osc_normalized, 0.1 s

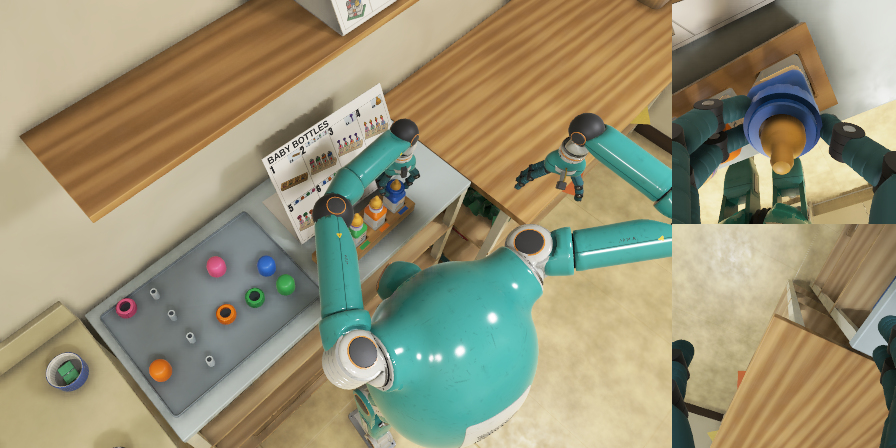R 151 -429 281, 0 0 -100, 75 66 0, 126, tips 0 -75 146, 12 74 147, -12 74 147. L 427 -172 127, -3 0 -100, -28 -96 1, 43, tips 0 31 145, 12 -30 146, -12 -29 146. Base. Camera -221 445 1453, 41 -27 -87, -52 -85 2

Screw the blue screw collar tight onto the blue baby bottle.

[0.000, 0.000, 0.000, 0.000, 0.000, 0.000, -1.00, 0.000, 0.000, 0.000, 0.000, 0.000, 0.000, 0.000, 0.000, 0.000, -0.002, -0.003, -0.004, -0.007, -0.002, -0.306, 0.55, 0.000, 0.000, 0.000, 0.000, 0.000, 0.000, 0.000, 0.000, 0.000, 0.000, 0.000, 0.000]
